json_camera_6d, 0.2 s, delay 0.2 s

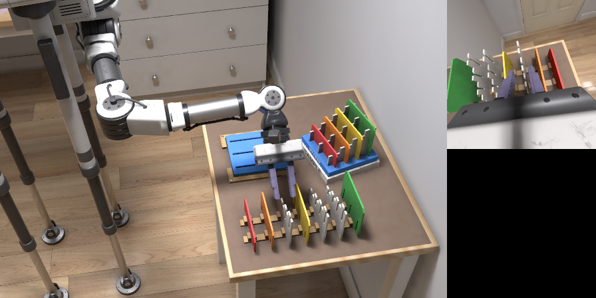R 144 104 1247, 15 99 -3, -99 14 -8, 28. Base. Camera 1881, -3 -70 -72
{"arm": {"position": [0.144, 0.104, 1.247], "rotation": [0.079, -0.044, -0.996, -0.986, 0.143, -0.084], "gripper": 0.028}, "base": [0.000, 0.000, 0.000]}

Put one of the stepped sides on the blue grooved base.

{"arm": {"position": [0.144, 0.139, 1.263], "rotation": [0.079, -0.045, -0.996, -0.988, 0.133, -0.084], "gripper": 0.028}, "base": [0.000, 0.000, 0.000]}
